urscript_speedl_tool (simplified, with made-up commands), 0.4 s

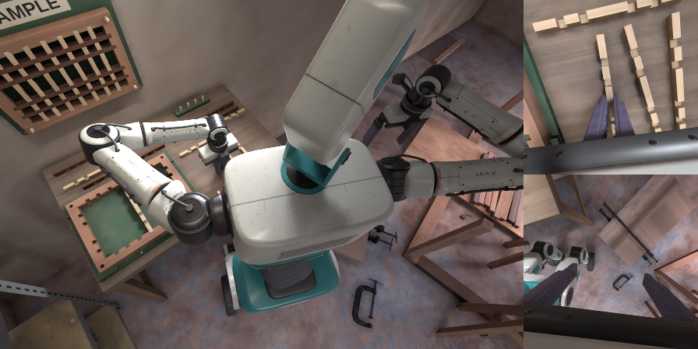R 453 690 512, 0 100 0, 97 0 24, 128. L -77 911 511, 0 100 0, 82 0 58, 11. Base. Camera 1729, 8 87 48, 100 -9 0

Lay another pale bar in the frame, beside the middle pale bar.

right: speedl(in_tool([0.000, 0.000, 0.000, 0.00, 0.00, 0.00]), a=5)
right: rq_move(0)
left: speedl(in_tool([0.008, -0.079, -0.126, 0.02, 0.00, -0.02]), a=5)
left: rq_move(255)
set_base([0.000, 0.000, 0.000])
